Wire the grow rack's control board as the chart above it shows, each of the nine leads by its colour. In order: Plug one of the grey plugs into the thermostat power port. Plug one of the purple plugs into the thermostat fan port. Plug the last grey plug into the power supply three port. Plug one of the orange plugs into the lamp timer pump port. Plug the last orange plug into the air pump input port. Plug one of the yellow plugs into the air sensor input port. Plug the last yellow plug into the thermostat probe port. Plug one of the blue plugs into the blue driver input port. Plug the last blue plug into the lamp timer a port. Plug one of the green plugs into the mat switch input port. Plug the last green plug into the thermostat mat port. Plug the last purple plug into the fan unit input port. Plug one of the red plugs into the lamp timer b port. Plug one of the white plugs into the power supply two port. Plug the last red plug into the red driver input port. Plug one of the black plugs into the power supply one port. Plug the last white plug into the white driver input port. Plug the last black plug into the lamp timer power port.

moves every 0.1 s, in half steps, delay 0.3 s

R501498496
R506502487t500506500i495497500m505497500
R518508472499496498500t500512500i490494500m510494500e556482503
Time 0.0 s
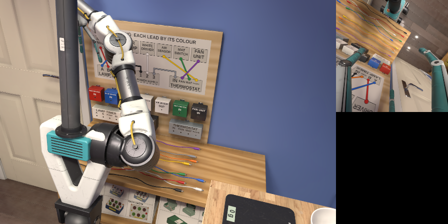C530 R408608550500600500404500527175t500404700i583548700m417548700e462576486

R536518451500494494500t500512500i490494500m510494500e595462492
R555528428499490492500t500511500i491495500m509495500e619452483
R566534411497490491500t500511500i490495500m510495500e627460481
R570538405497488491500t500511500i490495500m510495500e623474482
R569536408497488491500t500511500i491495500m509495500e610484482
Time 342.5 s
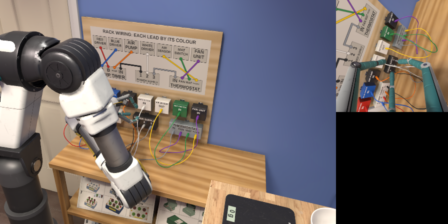C530 R472658513550553569469585457041t500473699i523514699m477514699e482650394

hold
hold
hold
hold
hold
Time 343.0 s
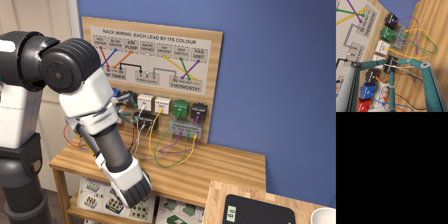C530 R472657513550553568469585457041t500473699i523514699m477514699e482650394

hold
hold
hold
hold
hold
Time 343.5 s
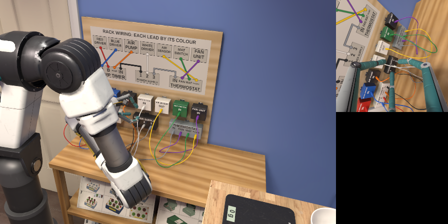C530 R472657513550553568469585457041t500473699i523514699m477514699e482650394

done
